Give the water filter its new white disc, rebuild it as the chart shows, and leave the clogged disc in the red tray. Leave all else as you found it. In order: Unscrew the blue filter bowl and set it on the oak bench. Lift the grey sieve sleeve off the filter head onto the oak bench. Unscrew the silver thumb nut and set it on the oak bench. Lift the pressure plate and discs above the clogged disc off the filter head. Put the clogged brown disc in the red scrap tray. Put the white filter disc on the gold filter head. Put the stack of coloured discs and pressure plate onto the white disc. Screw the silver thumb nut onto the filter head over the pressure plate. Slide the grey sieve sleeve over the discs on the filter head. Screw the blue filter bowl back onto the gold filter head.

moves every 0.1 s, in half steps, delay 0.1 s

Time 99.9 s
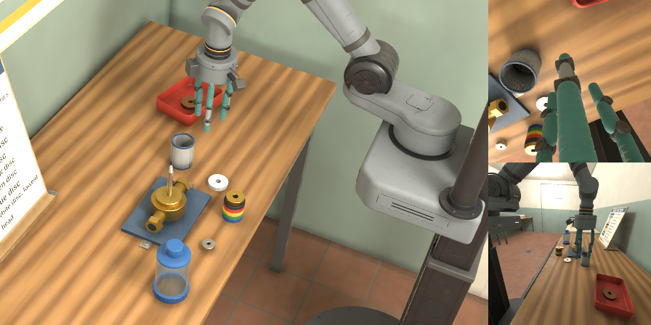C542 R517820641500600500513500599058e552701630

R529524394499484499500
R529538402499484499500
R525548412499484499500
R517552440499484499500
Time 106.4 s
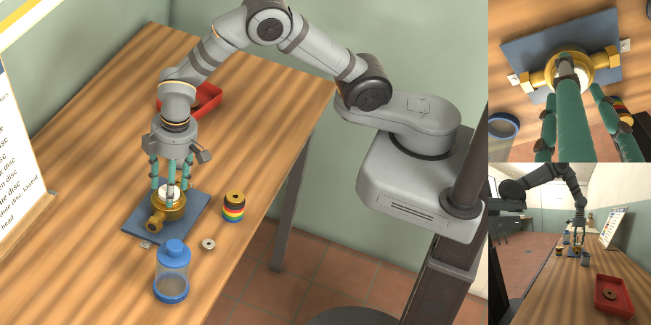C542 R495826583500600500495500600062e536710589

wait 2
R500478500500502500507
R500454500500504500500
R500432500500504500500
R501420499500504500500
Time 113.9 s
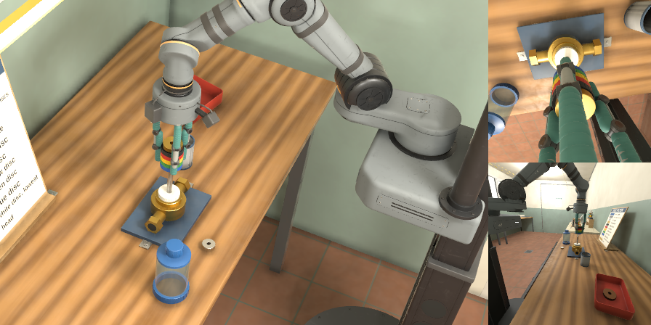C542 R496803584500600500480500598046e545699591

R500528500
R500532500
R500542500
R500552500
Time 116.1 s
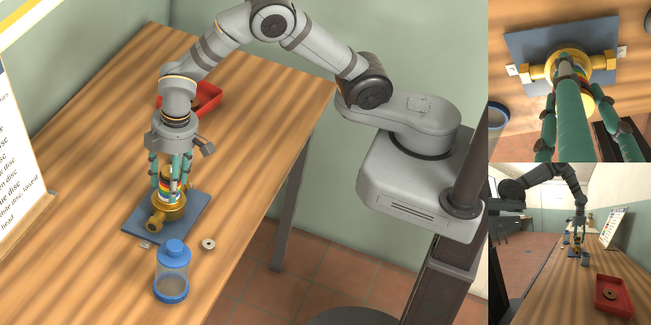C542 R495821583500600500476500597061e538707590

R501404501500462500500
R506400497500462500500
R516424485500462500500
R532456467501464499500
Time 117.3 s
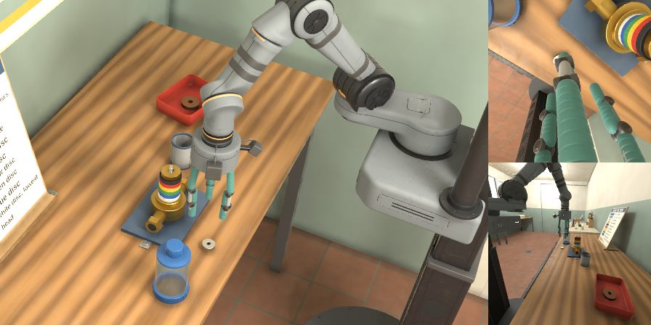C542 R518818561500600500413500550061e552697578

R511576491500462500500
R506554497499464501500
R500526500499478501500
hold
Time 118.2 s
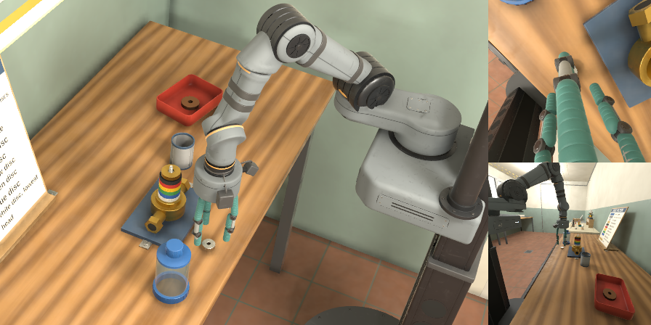C542 R520834559499600500403500523060e544709572

R501542499500468500500
R500534500500470500500
R500518500500480500500
hold
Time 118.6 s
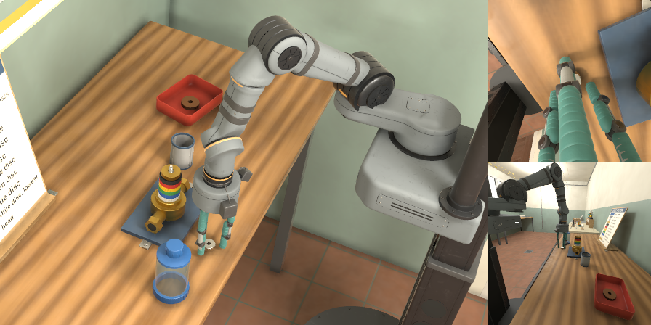C542 R520842559500600500400500503049e541714570

hold
hold
R500500500500500500475
hold
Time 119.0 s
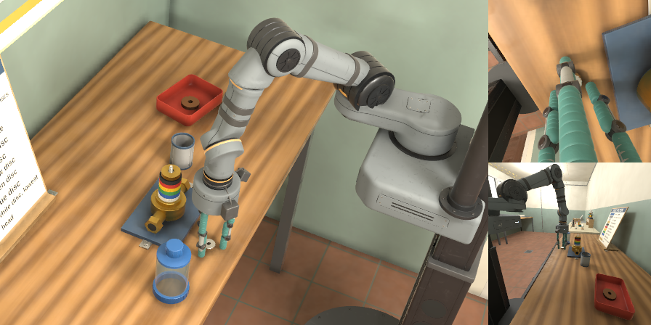C542 R520843559500600500400500500048e541714570

hold
hold
hold
hold
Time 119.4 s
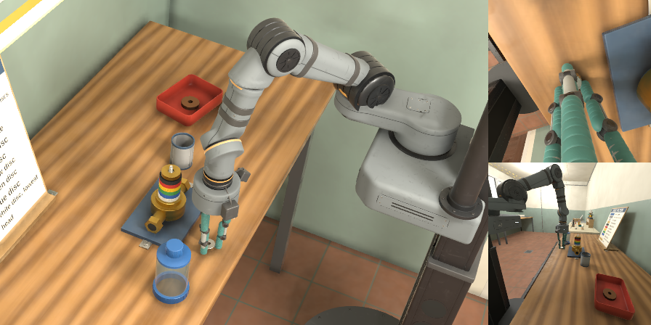C542 R520843559500600500400500500028e541714570

hold
R500500500500500500495
R500498500
R500488500
R500472500500498500500
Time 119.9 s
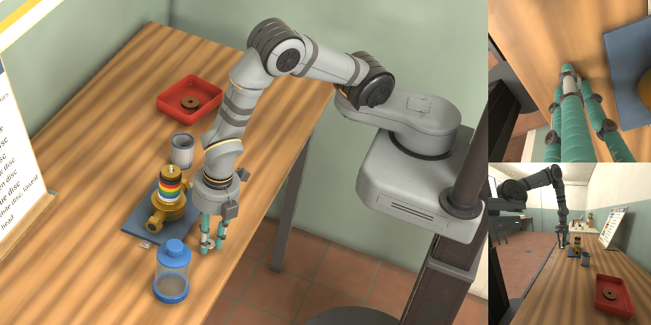C542 R520842559500600500400500500028e541714570

R499442501500486500500
R495416506500472500500
R489400512500464500500
R483396519501462499500
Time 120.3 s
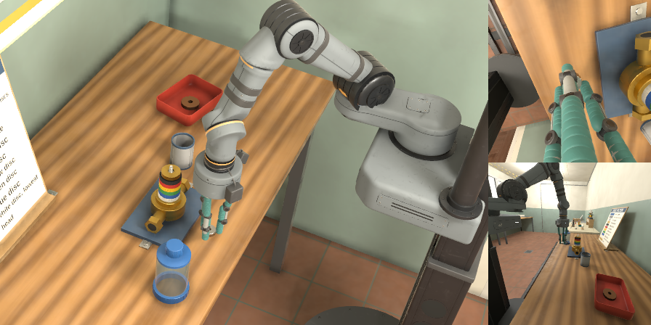C542 R519828560499600500401499486028e546706574

R470400527500462497500
R461408537500462497500
R450420549500462500500
R439434558500464500500
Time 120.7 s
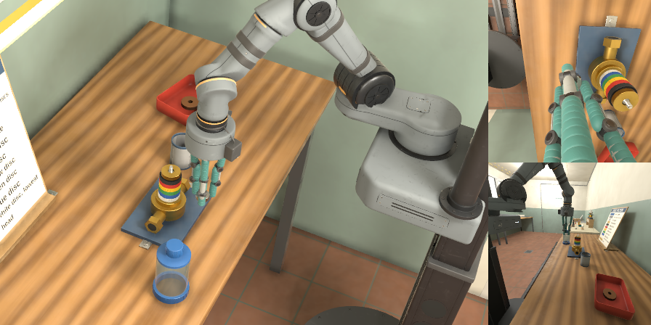C542 R513807567500600499409500459027e553695583

R428456567500462500500
R427482569501464501500
R442506555501478501500
R463522534
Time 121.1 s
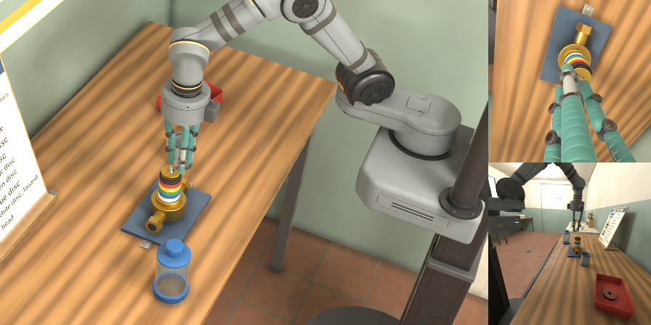C542 R499800580500600499423500436027e550697592

R484518515
R496506504
hold
hold
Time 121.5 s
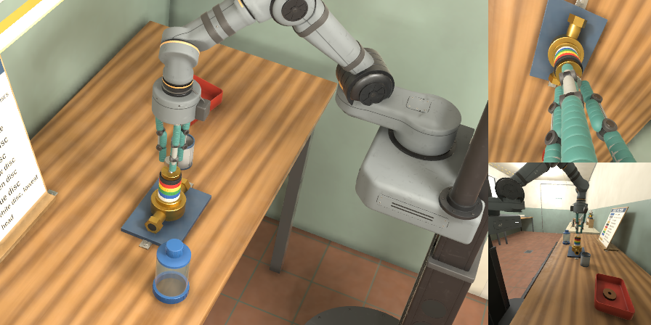C542 R495803583500600500423500436028e546700593

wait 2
R501502499
R500506500
R500510500
R500512500
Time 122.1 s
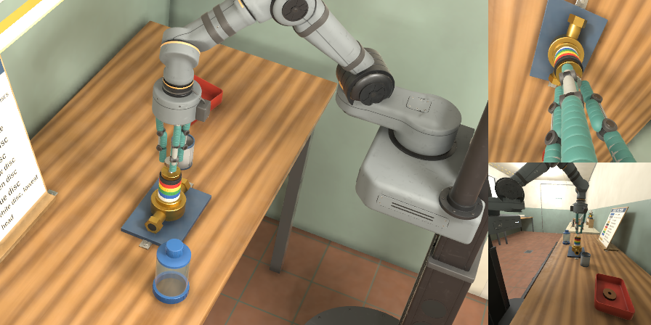C542 R495803583500600500423500436027e546700593

R500512500
R500510500
R501510501
hold
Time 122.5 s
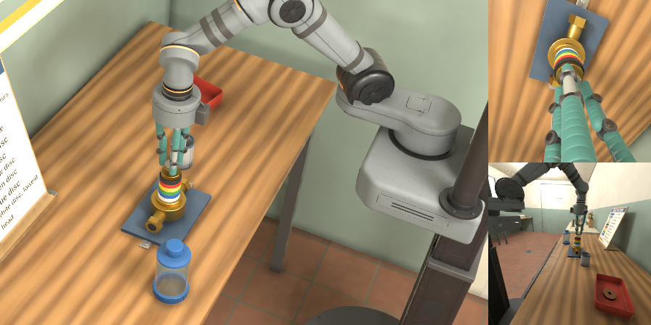C542 R496806584500600500423500436028e545701593

R500500500
hold
hold
hold
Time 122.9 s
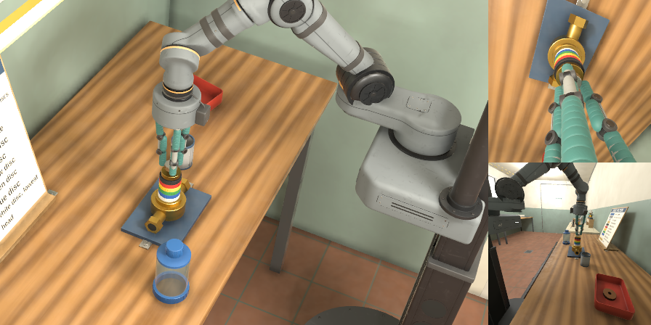C542 R496806584500600500423500436027e545701593

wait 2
R500500500500504500500
R500500500500514500500
R500500500500550500500
R499500499500588500500
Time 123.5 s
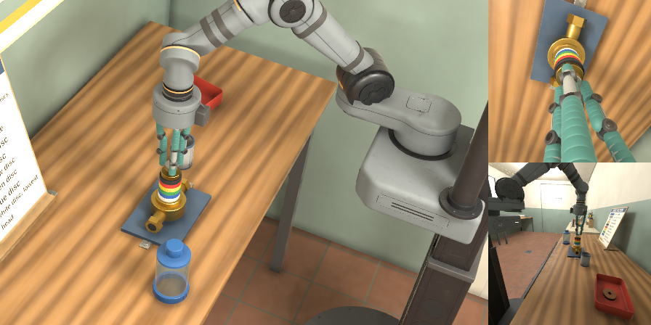C542 R496806584500600500418500443027e545701593

R499500499500608500500
R499500499500616500500
R499500499500618500500
R499500501500618500500
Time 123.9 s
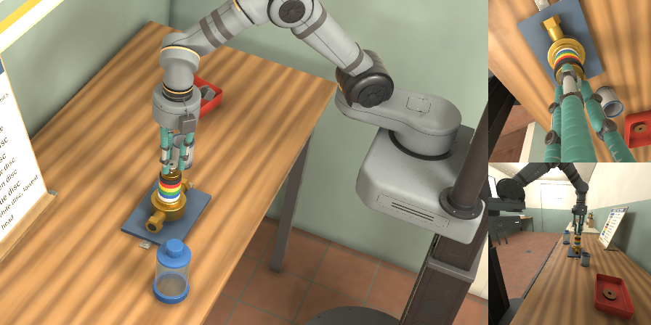C542 R496806583500600500402500520027e545701592

R499500501500618500500
R499500501500618500500
R499500501500618500500
R499500501500616500500
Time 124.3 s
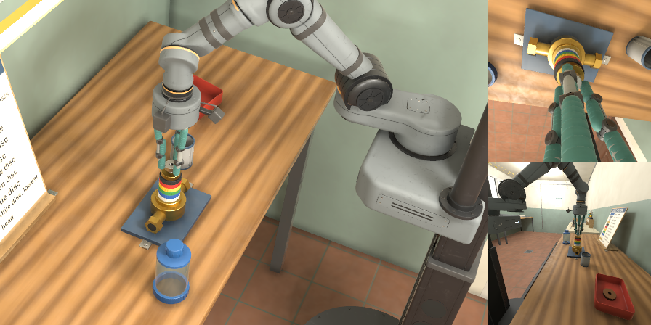C542 R495806583500600500453500588027e544700591

R500500500500618500500
R500500500500618500500
R500500500500618500500
R500500500500618500500
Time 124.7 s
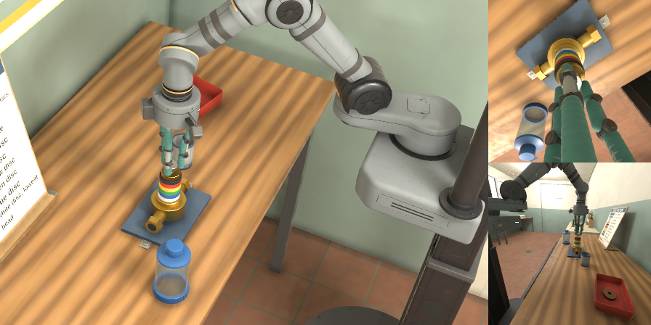C542 R495806583500600500538500593027e544699589

R501500501500618500500
R501500501500618500500
R501500501500618500500
R500500500500618500500
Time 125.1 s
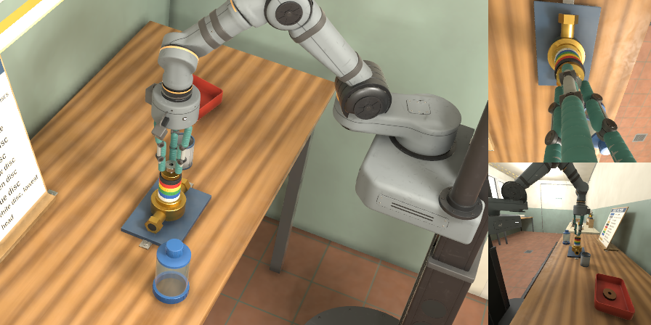C542 R495806583500600500598500520027e544699587

R501500499500618500500
R501500499500618500500
R501500499500616500500
R501500499500618500500
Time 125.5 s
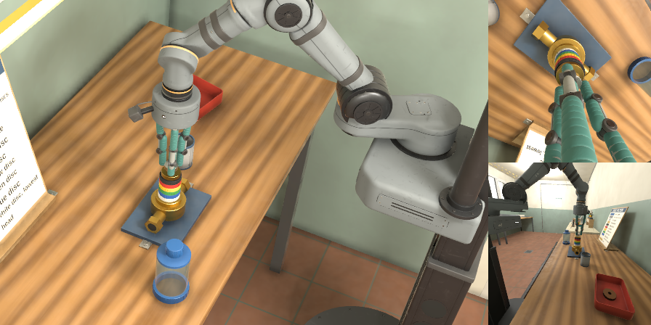C542 R495806584500600500584500446027e544699585

R501500499500618500500
R501500499500610500500
R500500497500568500500
R500500497500526500500
